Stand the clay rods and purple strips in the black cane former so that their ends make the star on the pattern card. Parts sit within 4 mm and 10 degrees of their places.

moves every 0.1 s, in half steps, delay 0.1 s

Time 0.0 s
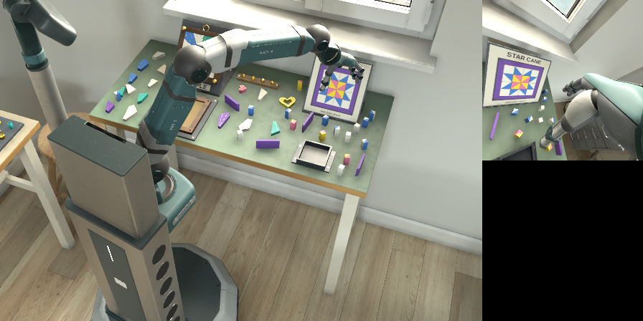C547 R576764576500600500591500542096t515488623i521606624m504606625e471706524

hold
Rm500498500
Ri498500500m500481499
Ri496500500m500456485
Ri495500500m501446462
Rm502460457
Ri498500500m502483470
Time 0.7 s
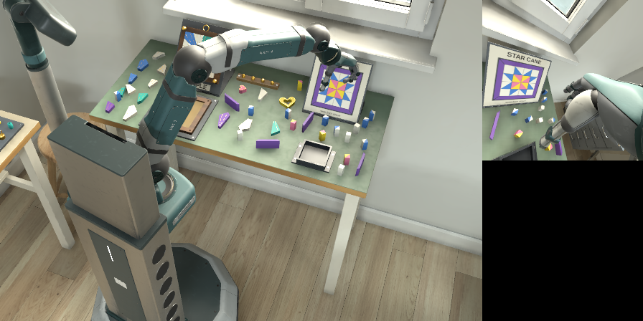C547 R576764576500600500591500542076t515488623i517605624m505552598e471706524

Rm501496488
Rm500499494
Rm500500495
B500500498
B500500492
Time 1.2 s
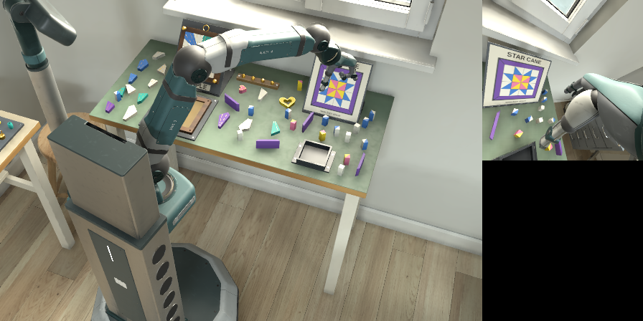C547 R576764576500600500591500542072t515488623i516605624m506543575e471706524

B500500483
B500500474
R500500498 B500500466
B500500459
R500500498 B500500452
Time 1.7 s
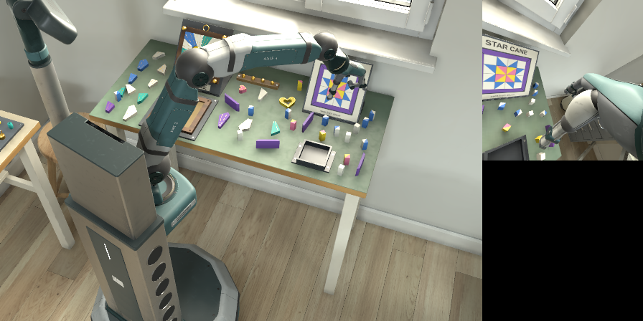C547 R582764564500600500594500534072t515488623i516606624m506543574e473706521

B500500445
B500500438
R500500498 B500500432
B500500427
B500500423
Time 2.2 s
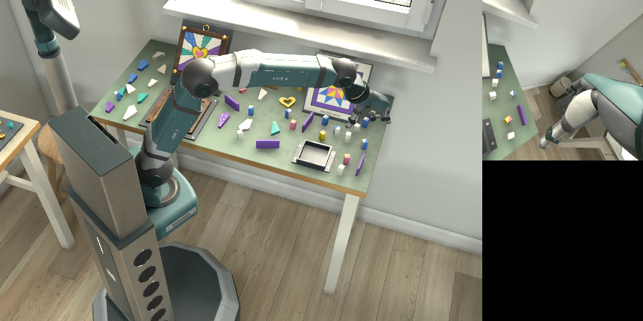C547 R593764528500600500599500513072t515488623i516606624m506543574e477706511

B500500420
B500500417
R500500498 B500500415
B500500413
B500500413
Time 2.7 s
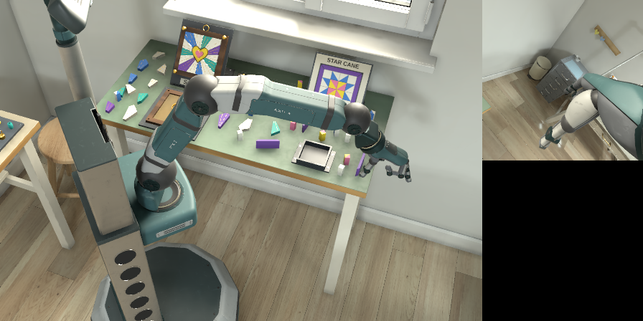C547 R595764473500600500598500480072t515488623i516606624m506543574e480706493

B500500413
B500500416
B500500418
B500500421
B500500425
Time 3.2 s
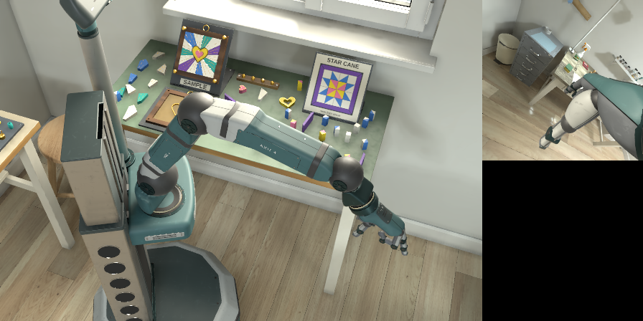C547 R581764424500600500587500451072t515488623i516606624m506543574e477706478

B500500430
R500500500 B500500435
B500500441
B500500448
B500500456
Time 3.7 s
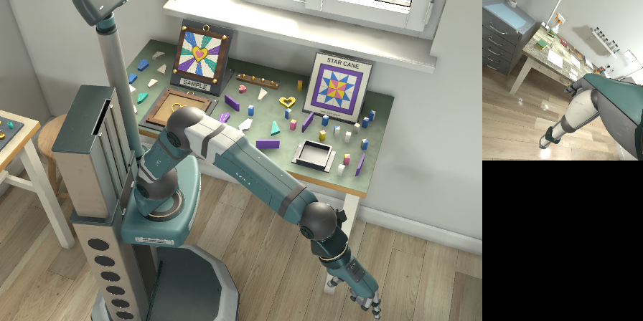C547 R562764393500600500575500434072t515488623i516606624m506543574e473706469

R500498502 B500500463
B500500471
R502500500 B500500479
B500500487
R501500502 B502500495
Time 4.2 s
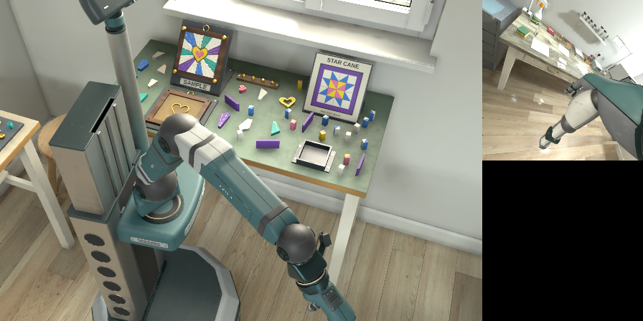C547 R550764378500600500567500426072t515488623i516606624m506543574e469706463

B509500499
B522500501
B536500500
B548500500
B556500500
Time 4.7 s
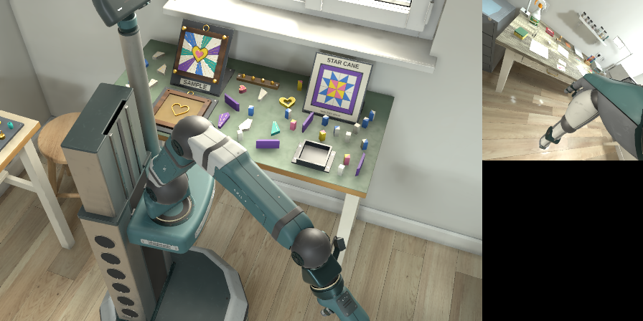C547 R563764375500600500567500426072t515488623i516606624m506543574e482706460

B562500500
B564500500
B563500499
B557500499
B549500499
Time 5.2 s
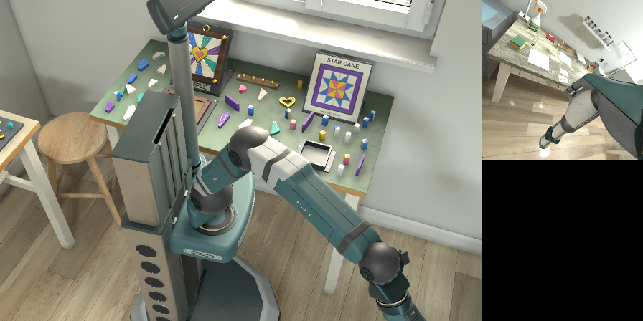C547 R594764368500600500567500426072t515488623i516606624m506543574e513706453

B538500500
B525500500
hold
B502500505
B499500514
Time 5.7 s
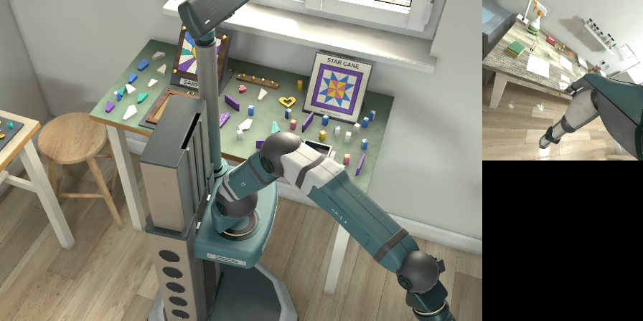C547 R605764365500600500567500426072t515488623i516606624m506543574e524706450

B500500526
B500500536
R500500502 B500500546
R501500502 B499500554
B500500562
